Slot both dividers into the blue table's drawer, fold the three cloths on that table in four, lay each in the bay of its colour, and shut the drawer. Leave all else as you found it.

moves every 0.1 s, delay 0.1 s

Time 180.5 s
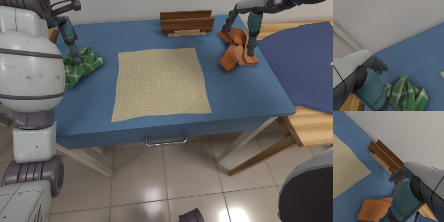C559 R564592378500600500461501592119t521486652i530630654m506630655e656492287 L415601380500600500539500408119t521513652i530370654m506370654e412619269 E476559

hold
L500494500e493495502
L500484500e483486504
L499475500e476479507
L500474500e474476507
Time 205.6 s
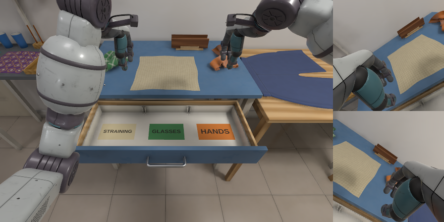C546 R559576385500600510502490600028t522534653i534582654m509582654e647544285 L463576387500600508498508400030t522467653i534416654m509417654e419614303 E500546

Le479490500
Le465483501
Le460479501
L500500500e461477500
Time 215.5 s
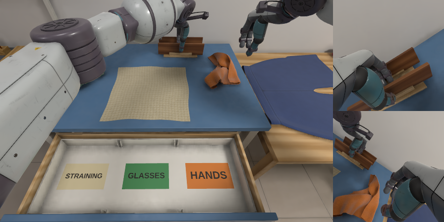C550 R578580392500600509501491600028t522534653i534582654m509582654e654544277 L521610451500600499498499400026t521465653i534419654m509419655e449549334 E500550

hold
hold
hold
hold
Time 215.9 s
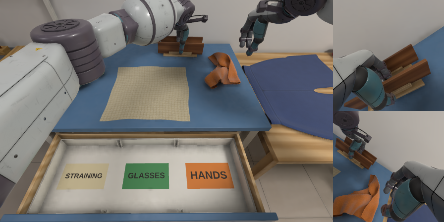C550 R578580392500600509501491600028t522534653i534582654m509582654e654544277 L521611451500600500498500400026t521465653i534419654m509419655e449549334 E500550

hold
L499500500
hold
hold
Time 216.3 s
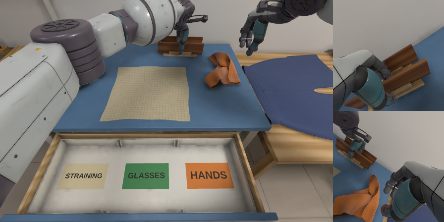C550 R578580392500600509501491600028t522534653i534582654m509582654e654544277 L521611451500600500498500400026t521465653i534419654m509419655e448549334 E500550

hold
Lt500497500i500501500m500502500
Lt500494500i500504500m500505500
Lt500494500m500505500
Lt500495500i500504500m500505500
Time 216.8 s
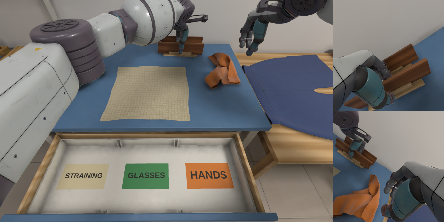C550 R578580392500600509501491600028t522534653i534582654m509582654e654544277 L520611451500600500498500400019t521461653i534421654m509422655e448549334 E500550

Lt500495500i500504500m500505500
Lt500495500i500504500m500505500
Lt500495500i500505500m500501500
Lt500495500i500505500
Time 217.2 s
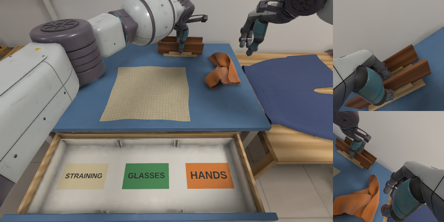C550 R578580392500600509501491600028t522534653i534582654m509582654e654544277 L520611451500600500498500400009t522455654i534426654m509427655e448549334 E500550

Lt500499500i500505500
Lt500496498i499502499m500504498
Lt501486495i498505498m499508497
Lt502476491i498509496m499512495
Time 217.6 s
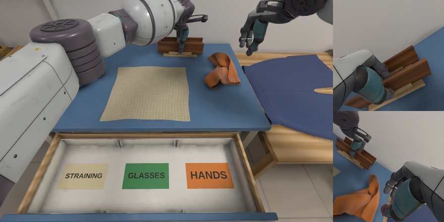C550 R578580392500600509501491600028t522534653i534582654m509582654e654544277 L520611451500600500498500400005t521454653i534429655m509427654e448549334 E500550

Lt503475490i498512496m499512495
hold
Li498512495m499513494
hold
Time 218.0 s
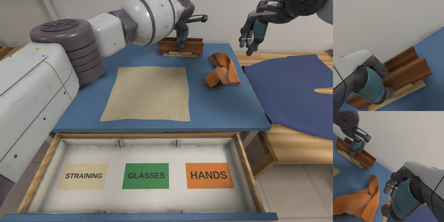C550 R578580392500600509501491600028t522534653i534582654m509582654e654544277 L520611451500600500498500400003t521451653i533429655m509427655e448549334 E500550

hold
hold
L500487500
L500474500
